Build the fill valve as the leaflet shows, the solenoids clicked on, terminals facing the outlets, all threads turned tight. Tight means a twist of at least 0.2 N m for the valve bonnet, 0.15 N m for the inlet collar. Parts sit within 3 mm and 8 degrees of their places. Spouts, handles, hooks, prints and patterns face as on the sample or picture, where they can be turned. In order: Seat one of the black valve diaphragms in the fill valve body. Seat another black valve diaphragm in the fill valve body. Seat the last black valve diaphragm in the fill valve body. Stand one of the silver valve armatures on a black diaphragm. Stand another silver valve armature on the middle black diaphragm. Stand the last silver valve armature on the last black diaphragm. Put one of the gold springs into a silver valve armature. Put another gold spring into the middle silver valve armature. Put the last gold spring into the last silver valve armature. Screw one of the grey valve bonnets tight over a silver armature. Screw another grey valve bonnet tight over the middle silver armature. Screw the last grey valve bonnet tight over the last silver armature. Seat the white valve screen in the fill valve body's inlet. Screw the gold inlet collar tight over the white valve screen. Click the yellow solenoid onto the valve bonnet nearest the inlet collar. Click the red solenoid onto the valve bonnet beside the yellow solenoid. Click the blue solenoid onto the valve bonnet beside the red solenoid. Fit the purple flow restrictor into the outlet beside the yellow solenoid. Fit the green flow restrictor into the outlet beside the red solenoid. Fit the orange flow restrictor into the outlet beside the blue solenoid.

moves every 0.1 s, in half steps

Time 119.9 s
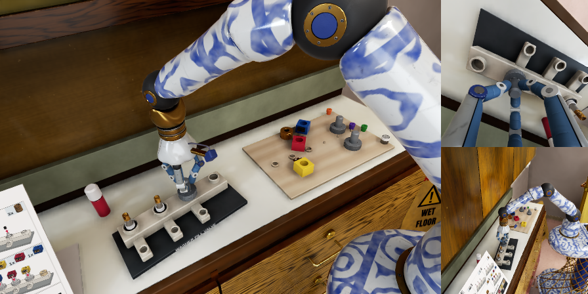C538 R468620367500600500410500456016t500485646i514508646m486510646e530522329

R499498502499604502500
R499498502499604502500
R499498502500602500500
R499498502500604500500e482504472
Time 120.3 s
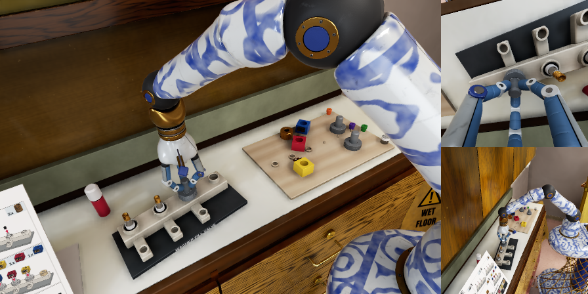C538 R468620367500600500405500533016t500485646i514507646m487510646e528522325

R499498502500604500500
R501498503500604500500i480493489m516486489
R501498503500602500500
R501498503502604501500
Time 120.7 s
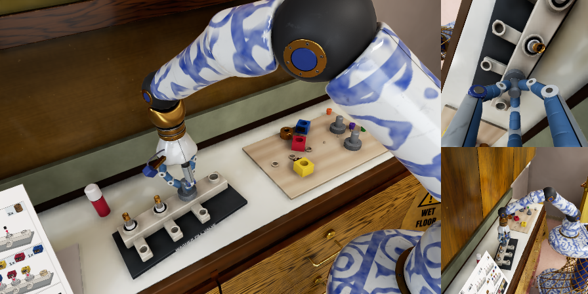C538 R468620367500600500457501590016t500485647i514508646m486509646e524523320

R501498503502604501500
R501498503500602500500
R501498503500602500500
R504498501500604500500
